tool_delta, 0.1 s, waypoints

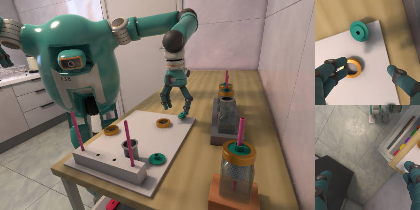R -507 35 474, 0 100 0, 97 0 25, 126, tips 0 -75 146, 12 74 147, -12 74 147. L 52 256 586, 0 100 0, 69 0 -73, 71, tips 0 44 146, 12 -44 147, -12 -43 147. Base. Camera 337, -3 38 93, 100 8 0

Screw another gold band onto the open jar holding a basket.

R500500500 L471463529500500464501t500500500i500499500m500500500
